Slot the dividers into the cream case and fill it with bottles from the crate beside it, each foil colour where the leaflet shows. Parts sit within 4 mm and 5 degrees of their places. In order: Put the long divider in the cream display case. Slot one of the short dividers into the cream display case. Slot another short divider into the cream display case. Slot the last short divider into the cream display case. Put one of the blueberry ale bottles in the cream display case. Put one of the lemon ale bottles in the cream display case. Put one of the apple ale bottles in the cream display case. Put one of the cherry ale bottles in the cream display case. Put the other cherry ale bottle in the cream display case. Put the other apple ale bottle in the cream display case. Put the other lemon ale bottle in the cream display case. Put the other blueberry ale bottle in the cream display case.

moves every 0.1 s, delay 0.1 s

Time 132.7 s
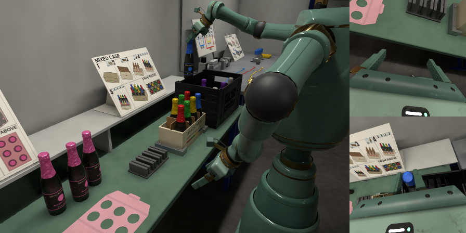C524 R519535585439572531545500589030e619523588 L526634415444576532549499587110e548537352

R483495446500491501500e477493486
R483497446500491500500e475493483
R483498445500491500500e476495482
R483498445500491500500
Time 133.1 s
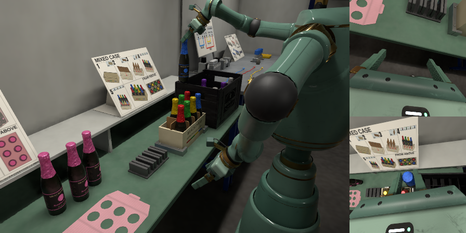C524 R511534561435573523533500594030e609520582 L526634415444576532549499587110e548537352

R483498445500492500500
R483497446500492500500
R484498446500491501500
R484498446500491501500
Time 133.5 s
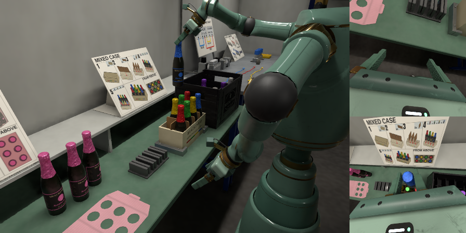C524 R503534537433573514521500598030e597518571 L526634415444576532549499587110e547537352

R484498446500491500500
R484499446500492500500
R485504447501492500500
R486511450500492500500
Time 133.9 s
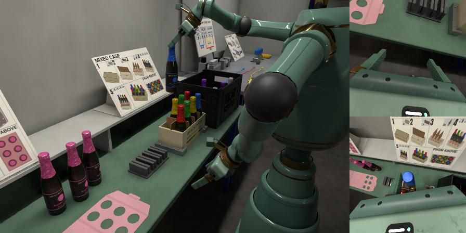C524 R496534517432573506510500600030e587517558 L526634415444576532549499587110e547537352

R489525461500493500500
R493537473500495500500
R497543487
R501542496
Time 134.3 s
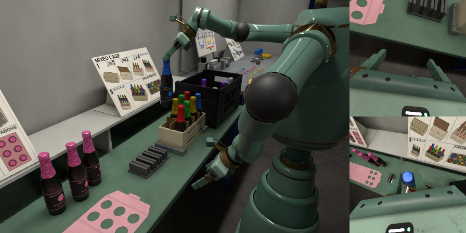C524 R490547498432573500499500600030e581522546 L526634415444576532549499587110e547537352

R502533500
R502521501
R502509501
hold
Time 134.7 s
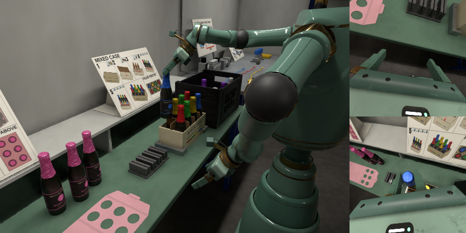C524 R490560498432573500499500600030e582531546 L526634415444576532549499587110e547537352

hold
hold
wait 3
R502498500500500501500
hold
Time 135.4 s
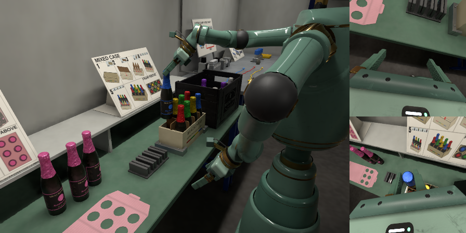C524 R490561498432573500499500600030e582531546 L526634415444576532549499587110e547537352

hold
hold
R500504499500500500504
R501511498
R503513498
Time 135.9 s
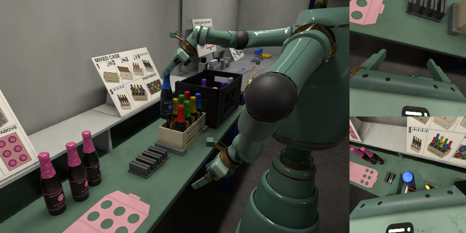C524 R491561498431573500499500600030e582532546 L526634415444576532549499587110e547537352

R506511501
R509509503
R511507504
R508507502
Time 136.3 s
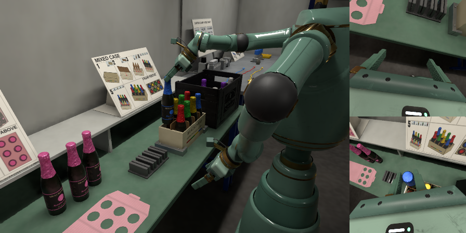C524 R492568498432573500500500600030e583536548 L526634415444576532549499587110e547537352

R503509501
R501513499
R501518499
R500526500
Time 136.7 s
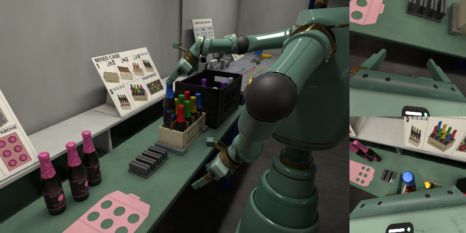C524 R494571499431573500500500600030e584538549 L526634415444576532549499587110e547537352

R500533500
R499534500
R499533499
R500527500
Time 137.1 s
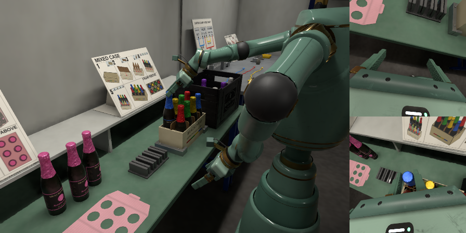C524 R493586498432573500500500600030e585546547 L526634415444576532549499587110e547537352

R501521500
R502514500
R502508499500499500500
R501503499
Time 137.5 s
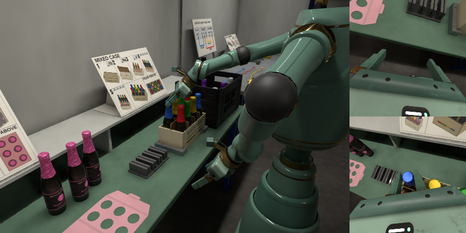C524 R492597499432573500500500600030e586551545 L526634415444576532549499587110e547537352

R501500500
hold
hold
R501501500500500500512
hold
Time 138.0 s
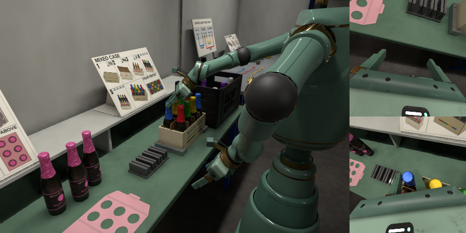C524 R493598498431573499499500600030e586551545 L526634415444576532549499587110e547537352

hold
hold
R500495500
R500488500
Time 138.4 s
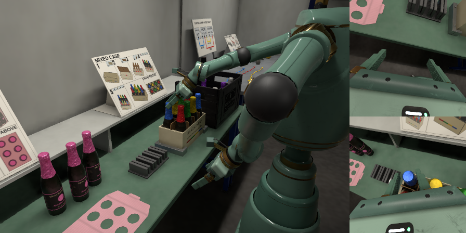C524 R493598498431573499499500600042e587551545 L526634415444576532549499587110e547537352

R501477501
R502464501
R509458504500501500540
R520460509500501499540
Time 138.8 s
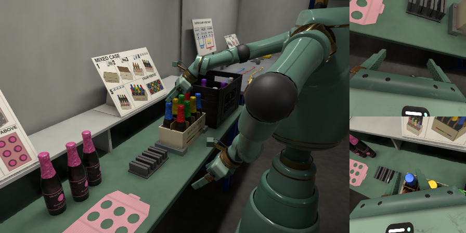C524 R493589498431573499499500600042e586547547 L526634415444576532549499587110e547537352

R529465512500500499540
R535469515500500500528
R535474515
R532479513
